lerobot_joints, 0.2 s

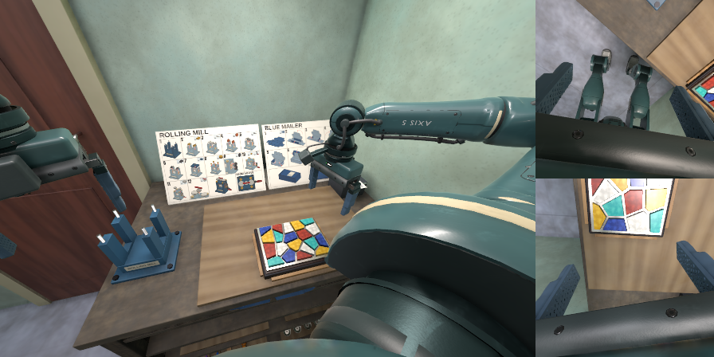R joints 44 113 -41 129 -74 83 124, 267 -421 218, 0 0 -100, 98 -19 0, 110. L joints 112 21 -85 94 -68 101 -104, 414 44 336, 0 0 -100, 0 -100 0, 110. Torso joints 408. Base. Head -41 35. Camera 96 -58 533, 62 -54 -57, -66 -75 0
{"right_j1.pos": 43.8, "right_j2.pos": 113.4, "right_j3.pos": -40.8, "right_j4.pos": 129.5, "right_j5.pos": -73.7, "right_j6.pos": 83.5, "right_j7.pos": 123.8, "right_grip.pos": 100, "left_j1.pos": 112.3, "left_j2.pos": 21.3, "left_j3.pos": -84.8, "left_j4.pos": 93.6, "left_j5.pos": -68.0, "left_j6.pos": 101.4, "left_j7.pos": -104.4, "left_grip.pos": 100, "t1.pos": 408.1, "forward.pos": 0.0, "left.pos": 0.0, "turn_left.pos": 0.0, "pan.pos": -41.0, "tilt.pos": 35.0}

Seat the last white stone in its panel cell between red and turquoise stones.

{"done": true}
